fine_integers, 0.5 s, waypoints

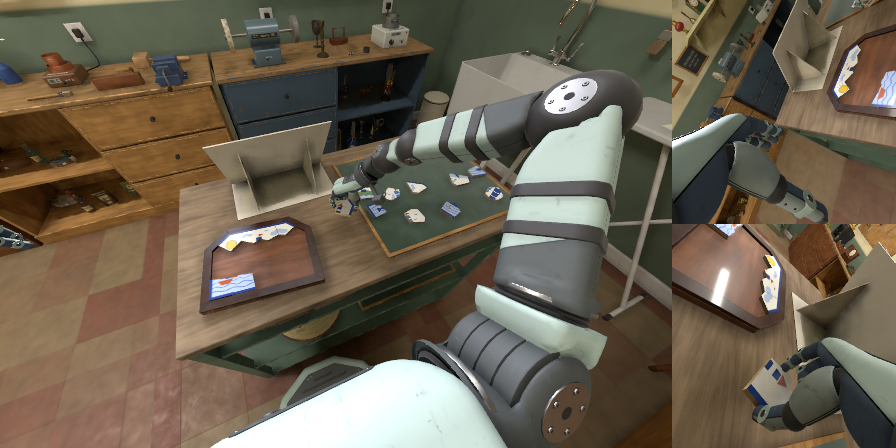R 518 -209 75, 0 -3 -100, 57 82 -3, 32, tips 13 9 104, 13 68 106, 5 38 53, -8 36 47. L 424 376 275, 1 0 -100, -87 50 -1, 81, tips 13 10 103, 18 -89 104, 3 -90 105, -11 -90 102. Base. Head -21 53. Camera 121 -27 565, 56 -22 -80, -37 -93 0
51795,-20930,7528,9457,29901,-478,3166,1287,878,10449,1296,6849,10566,524,3759,5262,-837,3559,4659,42365,37637,27465,-15695,27126,-68,8060,1261,1032,10331,1774,-8902,10426,337,-8950,10526,-1055,-9013,10209,0,0,0,-3747,9193

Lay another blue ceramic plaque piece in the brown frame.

51134,-8248,7315,1825,31290,-785,1656,1293,2114,10352,1297,5665,10457,525,3762,5253,-835,3562,4652,42361,37697,27443,-15698,27137,-82,8060,1261,1029,10332,1774,-8900,10427,337,-8949,10526,-1055,-9013,10209,6,23,0,-3758,9193
